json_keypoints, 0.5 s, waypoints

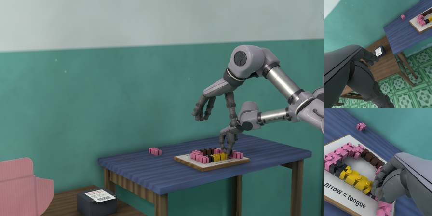R 548 -283 49, 7 2 -100, 85 -52 4, 5, tips 16 37 123, 20 46 120, 5 68 126, -12 42 56, -28 40 51. L 394 287 310, 2 2 -100, -95 32 -1, 96, tips 15 12 123, 26 -105 124, 5 -106 125, -16 -106 122, -40 -102 103. Base. Camera -82 1702 611, 42 -89 -18, -90 -43 -1
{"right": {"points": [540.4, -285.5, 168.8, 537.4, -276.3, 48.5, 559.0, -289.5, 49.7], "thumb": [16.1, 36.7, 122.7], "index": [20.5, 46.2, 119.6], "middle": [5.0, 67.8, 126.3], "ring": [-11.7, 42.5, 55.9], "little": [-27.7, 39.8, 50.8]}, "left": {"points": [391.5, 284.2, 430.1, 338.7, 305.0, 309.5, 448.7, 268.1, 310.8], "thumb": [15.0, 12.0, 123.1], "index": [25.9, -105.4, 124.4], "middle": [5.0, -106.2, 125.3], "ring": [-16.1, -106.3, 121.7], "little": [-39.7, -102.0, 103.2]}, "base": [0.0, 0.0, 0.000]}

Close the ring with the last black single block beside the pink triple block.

{"right": {"points": [539.0, -284.5, 168.5, 536.9, -276.5, 48.3, 553.9, -286.9, 49.0], "thumb": [18.9, 64.5, 108.8], "index": [20.7, 51.0, 121.6], "middle": [5.0, 38.9, 111.5], "ring": [-11.6, 42.1, 56.4], "little": [-27.5, 39.9, 50.7]}, "left": {"points": [390.9, 284.8, 430.0, 337.9, 305.6, 309.4, 447.9, 268.8, 310.6]}, "base": [0.0, 0.2, 0.000]}
